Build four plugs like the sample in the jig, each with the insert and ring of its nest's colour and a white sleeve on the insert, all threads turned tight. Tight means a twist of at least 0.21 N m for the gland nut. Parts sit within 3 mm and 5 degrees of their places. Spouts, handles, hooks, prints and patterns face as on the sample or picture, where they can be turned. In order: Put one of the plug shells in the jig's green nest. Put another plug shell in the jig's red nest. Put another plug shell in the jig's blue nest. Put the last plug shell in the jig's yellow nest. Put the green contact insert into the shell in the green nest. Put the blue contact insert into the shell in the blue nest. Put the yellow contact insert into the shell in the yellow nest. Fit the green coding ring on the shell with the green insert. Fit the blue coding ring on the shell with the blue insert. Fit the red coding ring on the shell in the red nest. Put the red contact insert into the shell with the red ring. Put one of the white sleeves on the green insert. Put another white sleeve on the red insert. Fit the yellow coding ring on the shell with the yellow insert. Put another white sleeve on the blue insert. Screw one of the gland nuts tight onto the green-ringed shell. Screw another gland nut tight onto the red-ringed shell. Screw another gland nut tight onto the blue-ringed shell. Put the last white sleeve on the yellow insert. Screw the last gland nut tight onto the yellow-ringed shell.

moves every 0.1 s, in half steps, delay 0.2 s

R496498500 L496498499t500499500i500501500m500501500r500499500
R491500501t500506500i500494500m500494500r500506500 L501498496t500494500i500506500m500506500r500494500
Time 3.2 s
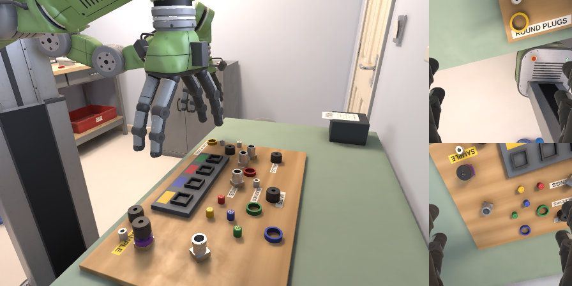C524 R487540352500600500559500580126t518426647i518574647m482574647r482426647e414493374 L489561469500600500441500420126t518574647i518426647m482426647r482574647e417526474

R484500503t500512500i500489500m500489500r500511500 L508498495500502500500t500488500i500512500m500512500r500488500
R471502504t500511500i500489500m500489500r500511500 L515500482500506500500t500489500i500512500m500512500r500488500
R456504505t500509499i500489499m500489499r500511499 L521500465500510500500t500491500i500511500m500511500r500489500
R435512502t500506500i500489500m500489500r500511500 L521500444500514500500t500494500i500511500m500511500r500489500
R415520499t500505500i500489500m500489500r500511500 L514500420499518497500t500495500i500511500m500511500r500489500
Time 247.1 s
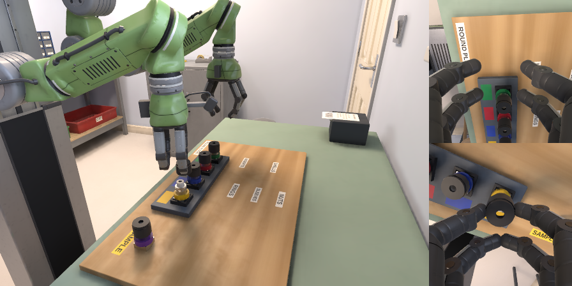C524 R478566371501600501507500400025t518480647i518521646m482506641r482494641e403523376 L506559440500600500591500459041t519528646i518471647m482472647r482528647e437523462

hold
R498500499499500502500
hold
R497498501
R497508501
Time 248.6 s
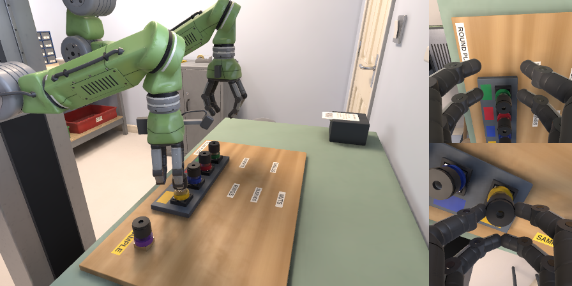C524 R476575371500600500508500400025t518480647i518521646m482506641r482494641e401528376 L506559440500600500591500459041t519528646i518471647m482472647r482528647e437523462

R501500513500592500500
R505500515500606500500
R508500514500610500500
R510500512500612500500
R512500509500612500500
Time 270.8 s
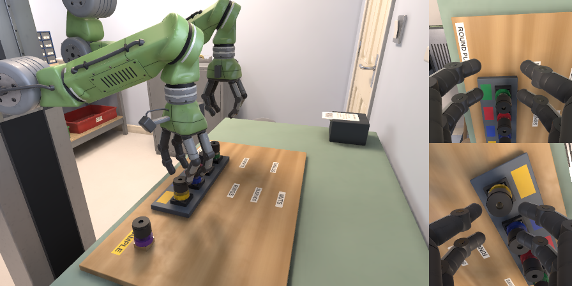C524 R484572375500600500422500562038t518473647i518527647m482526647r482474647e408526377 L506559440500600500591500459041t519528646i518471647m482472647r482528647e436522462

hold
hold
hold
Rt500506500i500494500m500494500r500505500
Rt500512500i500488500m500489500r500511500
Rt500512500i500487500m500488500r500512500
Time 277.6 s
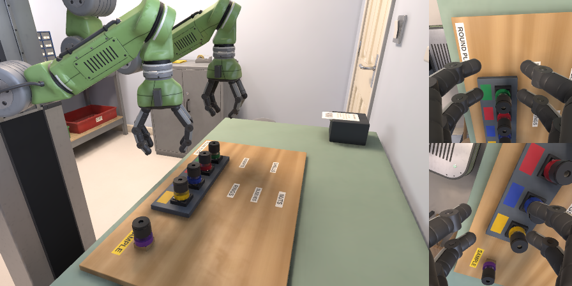C524 R471563389500600500600500508060t518462646i518538647m482538646r482462647e400527381 L506559440500600500591500459041t519528646i518471647m482472647r482528647e437522462

hold
hold
hold
hold
hold
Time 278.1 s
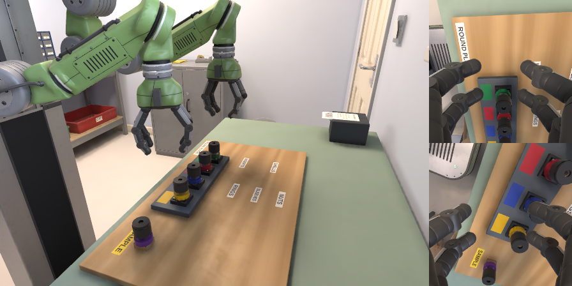C524 R471563389500600500600500508060t518462646i518538647m482538646r482462647e400527380 L506559440500600500591500459041t519528646i518471647m482472647r482528647e436522462

hold
hold
hold
hold
hold
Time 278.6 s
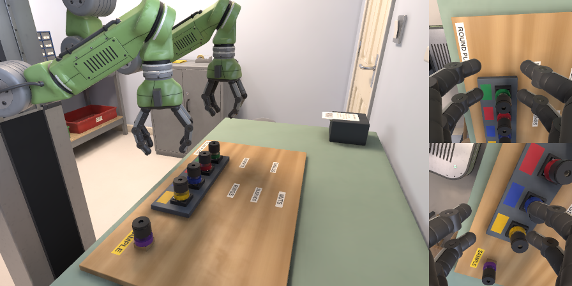C524 R471563388500600500600500508060t518462646i518538647m482538646r482462647e400527380 L506559440500600500591500459041t519528646i518471647m482472647r482528647e436522462

done
